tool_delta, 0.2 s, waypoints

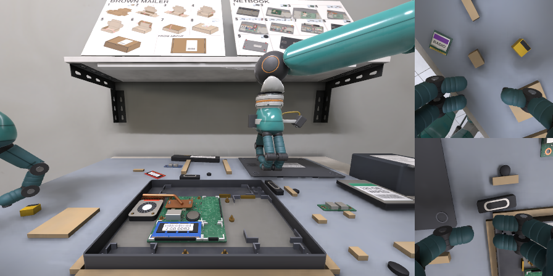R 145 122 335, 0 100 0, -5 0 -100, 19, tips 0 -19 128, 12 17 130, -12 17 130. L -305 126 165, 0 100 0, 53 0 85, 36, tips 0 27 129, 12 -26 131, -12 -26 131. Base. Head 0 8. Camera 977, 0 14 99, 100 0 0

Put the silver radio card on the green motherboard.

R500500500500500500499t500500502i500501501m500501501 L519478500500500450499t500500500i500500500m500500500 B500500500
